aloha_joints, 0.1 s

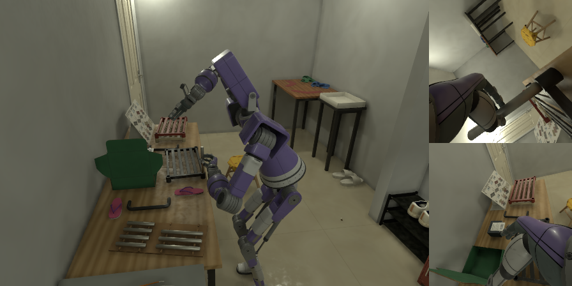R joints 10 134 34 135 -99 73 6, 476 -237 422, 74 26 -62, 4 -94 -35, 96, tips 15 -12 123, 21 106 124, 4 106 125, -13 107 122. L joints 59 22 -90 108 32 3 -92, 300 -217 133, 64 -77 2, 77 64 4, 13, tips 8 -32 123, 20 -60 125, 0 -59 125, -13 -59 121. Torso joints 430. Base. Camera 407 1248 955, -11 -89 -43, -99 13 -1
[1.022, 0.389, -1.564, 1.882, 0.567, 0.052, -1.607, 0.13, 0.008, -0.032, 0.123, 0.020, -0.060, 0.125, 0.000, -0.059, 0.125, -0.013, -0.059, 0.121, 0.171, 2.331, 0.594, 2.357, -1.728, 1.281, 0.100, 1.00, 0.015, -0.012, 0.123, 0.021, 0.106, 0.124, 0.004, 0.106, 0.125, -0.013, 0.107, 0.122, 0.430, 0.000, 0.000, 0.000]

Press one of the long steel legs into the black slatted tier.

[1.012, 0.395, -1.544, 1.911, 0.565, 0.003, -1.602, 0.09, 0.008, -0.031, 0.124, 0.020, -0.060, 0.125, -0.001, -0.060, 0.125, -0.013, -0.059, 0.121, 0.174, 2.331, 0.595, 2.357, -1.726, 1.282, 0.099, 1.00, 0.015, -0.012, 0.123, 0.021, 0.106, 0.124, 0.004, 0.106, 0.125, -0.013, 0.107, 0.122, 0.430, 0.000, 0.000, 0.000]
